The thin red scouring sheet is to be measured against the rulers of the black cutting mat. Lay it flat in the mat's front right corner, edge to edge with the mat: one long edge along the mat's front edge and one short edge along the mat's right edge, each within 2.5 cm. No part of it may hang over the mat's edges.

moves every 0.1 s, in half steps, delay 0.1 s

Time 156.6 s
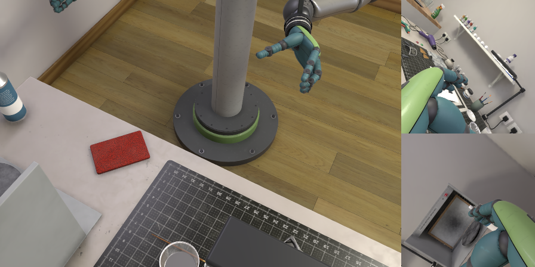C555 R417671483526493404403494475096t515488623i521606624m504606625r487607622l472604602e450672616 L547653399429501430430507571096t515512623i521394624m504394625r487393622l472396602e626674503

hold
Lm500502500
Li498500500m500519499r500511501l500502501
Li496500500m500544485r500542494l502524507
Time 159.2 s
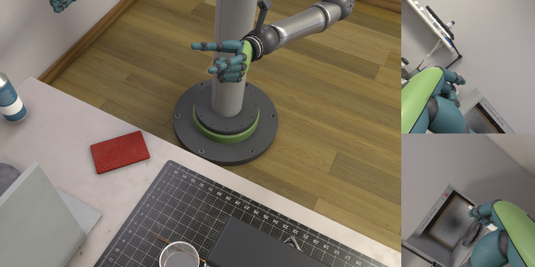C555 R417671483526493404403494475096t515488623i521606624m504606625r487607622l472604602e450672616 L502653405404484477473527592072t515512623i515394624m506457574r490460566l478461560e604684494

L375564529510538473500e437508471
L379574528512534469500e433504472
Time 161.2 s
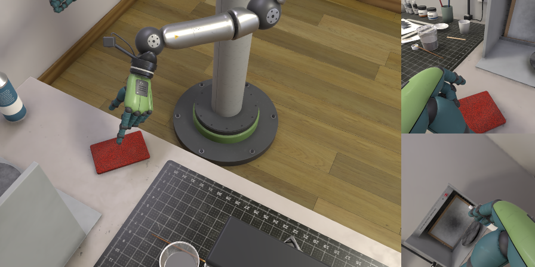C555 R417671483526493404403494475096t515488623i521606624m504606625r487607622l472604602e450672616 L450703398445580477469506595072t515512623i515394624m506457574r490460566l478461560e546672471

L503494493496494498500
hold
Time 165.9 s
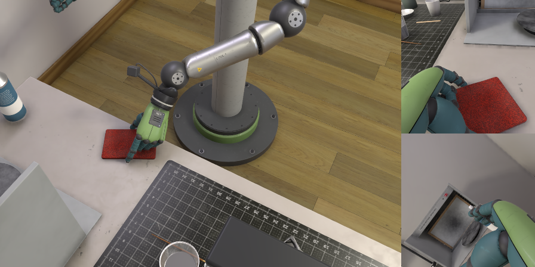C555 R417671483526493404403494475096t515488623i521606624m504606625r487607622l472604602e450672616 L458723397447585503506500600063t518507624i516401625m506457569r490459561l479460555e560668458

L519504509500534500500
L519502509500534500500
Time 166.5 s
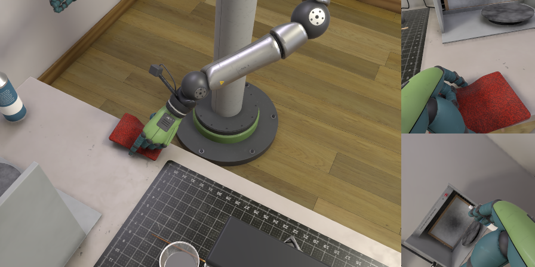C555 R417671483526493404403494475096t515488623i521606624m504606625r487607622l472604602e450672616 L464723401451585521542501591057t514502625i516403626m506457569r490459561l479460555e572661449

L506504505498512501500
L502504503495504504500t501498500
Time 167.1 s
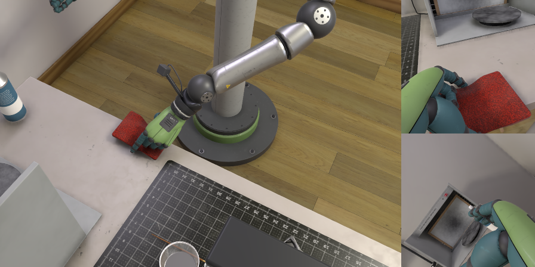C555 R417671483526493404403494475096t515488623i521606624m504606625r487607622l472604602e450672616 L465724402451585521548506587057t516502625i516403626m506457569r490459561l479460555e575659447

L498502501502500499500t501497501i499507501
L500500500503500498500t501492501i500512502m500499498r499499498l500500499
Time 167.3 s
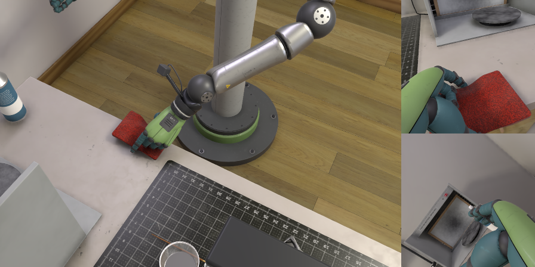C555 R417671483526493404403494475096t515488623i521606624m504606625r487607622l472604602e450672616 L465724402451585521548506587057t516502625i515404625m506457569r490459561l479460555e575659447

L500500500505500496500t501490501i500513502m500500497r499500497l500500498
L499500498506500495500r500499497
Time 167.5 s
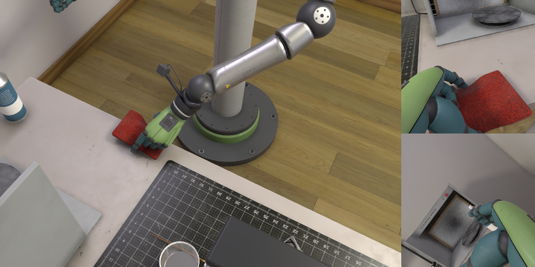C555 R417671483526493404403494475096t515488623i521606624m504606625r487607622l472604602e450672616 L465723402452585522548505587053t516499625i516407626m506456567r490459560l479460554e574659447

L498500501508500497500i499510500m500500497r500499497l500499498
L498500501508500497500t500496500i499509500l500499498
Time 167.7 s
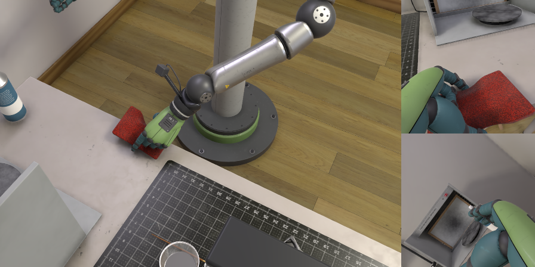C555 R417671483526493404403494475096t515488623i521606624m504606625r487607622l472604602e450672616 L465723402453585524548502587046t517494626i516411627m506456565r490458558l478460553e574658446

L499498498t500496500r500499498
L500492493503500498500t500495500i499507500m500499499l500499499
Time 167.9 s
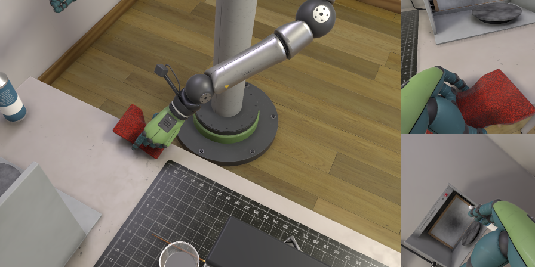C555 R417671483526493404403494475096t515488623i521606624m504606625r487607622l472604602e450672616 L465723402453585526548500587044t517494626i516413627m506456564r490458557l478459552e573657445

L501484487t500495500e499484488
L505474479498498501500t500494499e504482485
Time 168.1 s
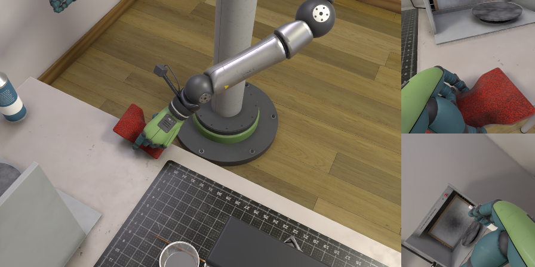C555 R417671483526493404403494475096t515488623i521606624m504606625r487607622l472604602e450672616 L465722401454585526549499587041t517492626i515417627m506456563r490457556l478458551e573656445

L506470478497498502500t500494499i501504499
L505480484t500494499i501505499
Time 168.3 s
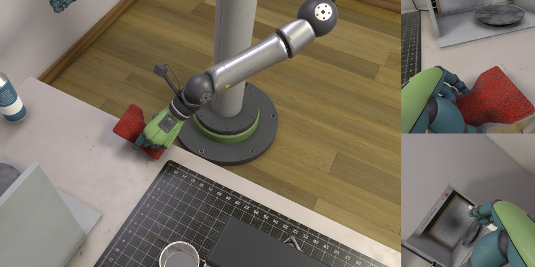C555 R417671483526493404403494475096t515488623i521606624m504606625r487607622l472604602e450672616 L466718398453585525548501588037t517488625i515419626m506455563r490457556l478458551e574654443

Lt499495499i500505499
Lt499494499i500506499
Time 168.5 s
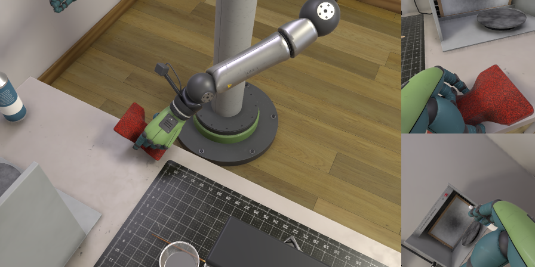C555 R417671483526493404403494475096t515488623i521606624m504606625r487607622l472604602e450672616 L466717397453585525548501588034t517487625i516420626m506455563r490457556l478458551e574653442

Lm500500502r500500502l501501501
L502498499499500498500t500497500i500503500m500501503r500501503l501501503
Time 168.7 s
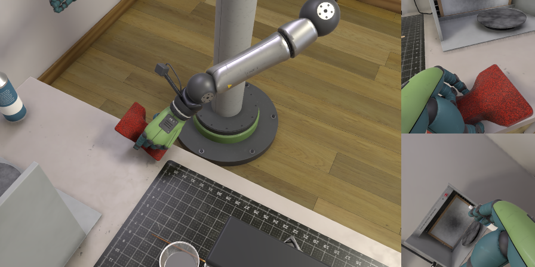C555 R417671483526493404403494475096t515488623i521606624m504606625r487607622l472604602e450672616 L466717397453585525548501588030t516484624i515423625m506455563r490457556l478458551e574653442

L511492485496500495500t500498500m500501505r500501504l501502504
L524486468494500492500t500499500i500501500m500501505r500501504
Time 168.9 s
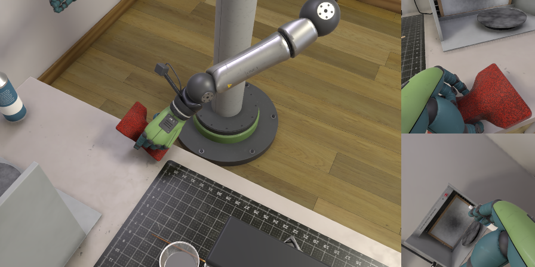C555 R417671483526493404403494475096t515488623i521606624m504606625r487607622l472604602e450672616 L466717397454585524548501588029t516484624i515423625m506456565r490458558l479459553e574653442

L538482453493500487500t499499500i500501500m500500504r500501503l500501503
L548484443493500483500m500500504r500501503
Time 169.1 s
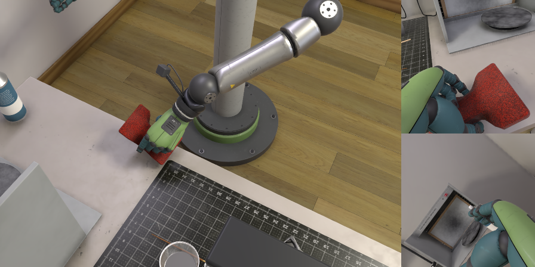C555 R417671483526493404403494475096t515488623i521606624m504606625r487607622l472604602e450672616 L471715391458588522548501588029t516484624i515423626m506456568r490459561l479460555e576650440

L554488434490500483500t499499500l500500502
L554492431489500481500t500499500i500501500m500500503r500500502
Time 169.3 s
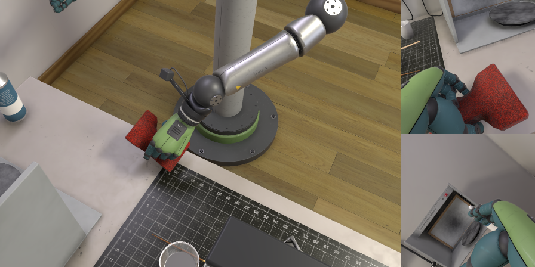C555 R417671483526493404403494475096t515488623i521606624m504606625r487607622l472604602e450672616 L475714386463591519548501588030t516484624i515423626m506456570r490459562l478460556e577649439

L556498430489500481500l501500501
L554504431489500481500t500499500
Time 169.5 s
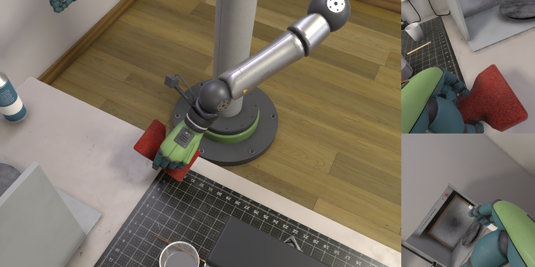C555 R417671483526493404403494475096t515488623i521606624m504606625r487607622l472604602e450672616 L482713378469594516548501588030t516485624i515422626m506457571r490459563l478460557e577646438

L550510436490500483500i500501500r500500501l500500501
L545518446491500484500m500500501
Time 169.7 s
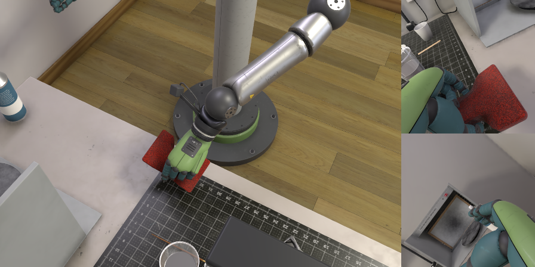C555 R417671483526493404403494475096t515488623i521606624m504606625r487607622l472604602e450672616 L489714369477597511549501587031t516485625i515422626m506456572r490459564l479460558e575643436

L532524459
L520526473498498497500
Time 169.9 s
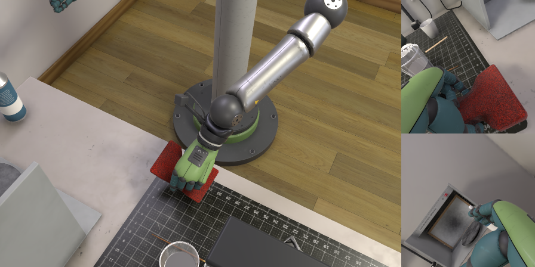C555 R417671483526493404403494475096t515488623i521606624m504606625r487607622l472604602e450672616 L493716365481598509549501587031t516485625i515422626m506457572r490459565l478460558e574643436

L511526487m500500501
L502520496500500500500
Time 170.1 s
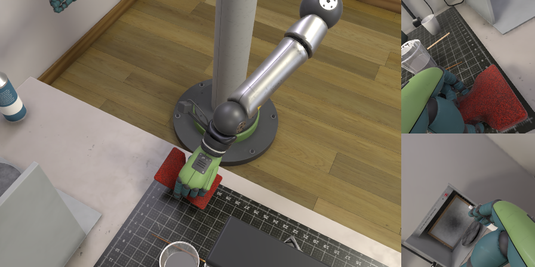C555 R417671483526493404403494475096t515488623i521606624m504606625r487607622l472604602e450672616 L494719362481598509548501588031t516485625i515422626m506457572r490459565l478460558e572644437

L500512500
hold
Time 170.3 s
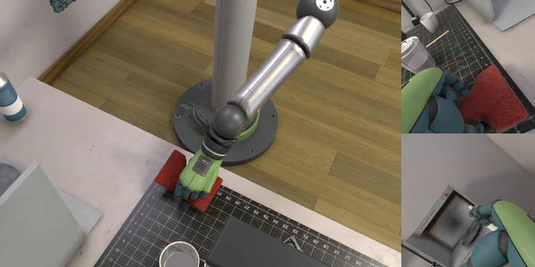C555 R417671483526493404403494475096t515488623i521606624m504606625r487607622l472604602e450672616 L494721362481598509548501588031t516485625i515422626m506457572r490459565l478460558e570645437

L500500500
hold
Lt500499500i500501500
hold
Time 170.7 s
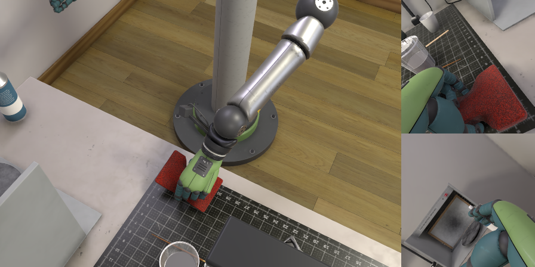C555 R417671483526493404403494475096t515488623i521606624m504606625r487607622l472604602e450672616 L495721362481598509548501588031t516485625i515422626m506457572r490459565l478460558e570645438

Lt500501500i500499500
Lt500501500i500499500
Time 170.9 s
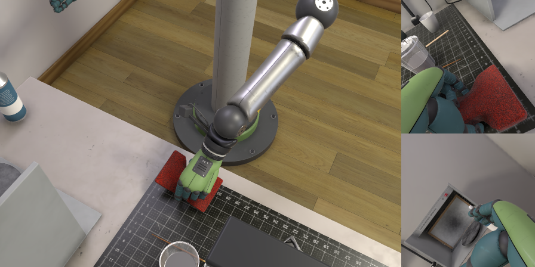C555 R417671483526493404403494475096t515488623i521606624m504606625r487607622l472604602e450672616 L495721362481598509548501588032t516486625i515422626m506457572r490459565l478460558e570645438

Lt500502500i500498500
Lt500502500i500498500
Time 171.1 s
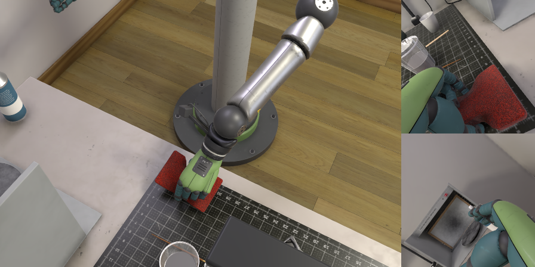C555 R417671483526493404403494475096t515488623i521606624m504606625r487607622l472604602e450672616 L494721362481598509548501588034t516487625i515420626m506456572r490459565l478460558e570645438

Lt500505500i500494500
Lt499510499i500488499m500500501r500500501l500500501
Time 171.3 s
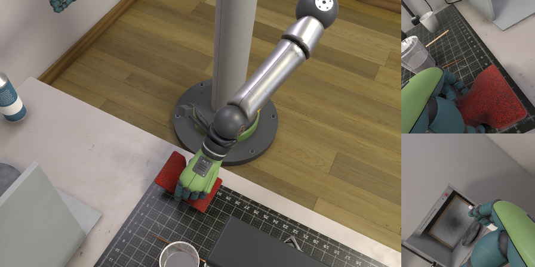C555 R417671483526493404403494475096t515488623i521606624m504606625r487607622l472604602e450672616 L494721362481598509548501588038t516490625i515418626m506456573r490459565l478460558e570645438

Lt500516499i501482499
Lt500518498i501479497m500500502
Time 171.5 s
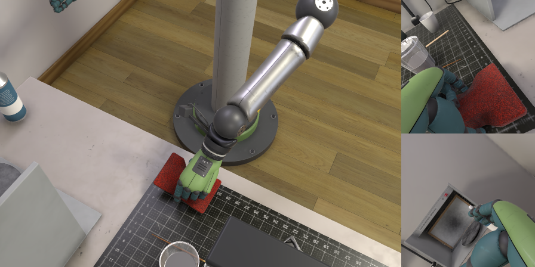C555 R417671483526493404403494475096t515488623i521606624m504606625r487607622l472604602e450672616 L494721362481598509548501588050t515497624i515409625m506456573r490459565l478460559e570645438

Lt500518496i501481495m500500501
Lt500513496i501489496l501501500
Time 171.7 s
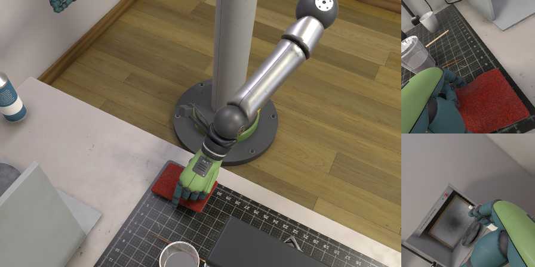C555 R417671483526493404403494475096t515488623i521606624m504606625r487607622l472604602e450672616 L494721362481598509548501588065t515507624i515397624m506456574r490459565l478460559e570645438

Lt500502500i500501500
Lt500496502i500506502
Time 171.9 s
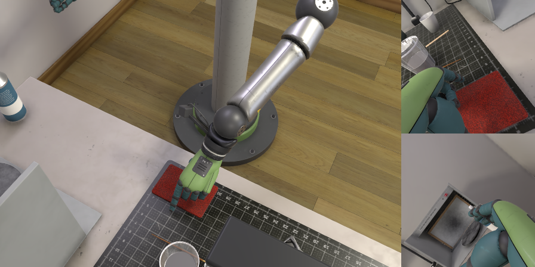C555 R417671483526493404403494475096t515488623i521606624m504606625r487607622l472604602e450672616 L494721362481598509548501588081t515518620i516388621m506456574r490459565l479461559e570645438

Li499505502
hold
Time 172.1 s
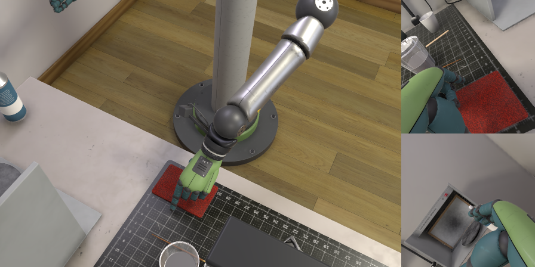C555 R417671483526493404403494475096t515488623i521606624m504606625r487607622l472604602e450672616 L494721362481598509548501588075t515516622i516394624m506456574r490459566l479461559e570645438

L500498500
L501486502e511488492
